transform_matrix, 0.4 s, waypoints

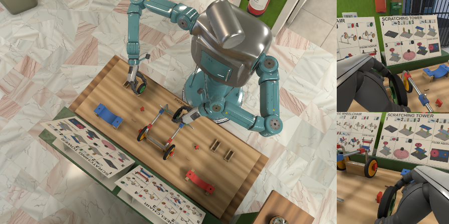R 492 -269 106, 11 63 -77, 99 0 14, 43, tips 16 7 124, 15 86 126, 6 45 63. L 536 13 251, 1 -66 -76, -100 -1 0, 42, tips 15 -8 124, 16 -86 126, 6 -45 63. Base. Camera 989 269 1808, -26 -18 -95, -59 81 1
right matrix: -0.085 0.990 0.109 0.492 0.777 -0.003 0.629 -0.269 0.623 0.138 -0.770 0.106; gripper: 0.043; thumb: 0.016 0.007 0.124; index: 0.015 0.086 0.126; middle: 0.006 0.045 0.063
left matrix: 0.002 -1.000 0.008 0.536 -0.755 -0.007 -0.656 0.013 0.656 -0.005 -0.755 0.251; gripper: 0.042; thumb: 0.015 -0.008 0.124; index: 0.016 -0.086 0.126; middle: 0.006 -0.045 0.063
base: 0.000 0.000 0.000

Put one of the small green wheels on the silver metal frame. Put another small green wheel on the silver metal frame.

right matrix: -0.084 0.990 0.110 0.495 0.778 -0.004 0.629 -0.211 0.623 0.138 -0.770 0.089; gripper: 0.027; thumb: 0.017 0.032 0.121; index: 0.017 0.061 0.123
left matrix: 0.002 -1.000 -0.004 0.513 -0.757 0.002 -0.654 0.136 0.654 0.004 -0.757 0.190; gripper: 0.027; thumb: 0.016 -0.033 0.121; index: 0.017 -0.061 0.123; middle: 0.007 -0.045 0.063
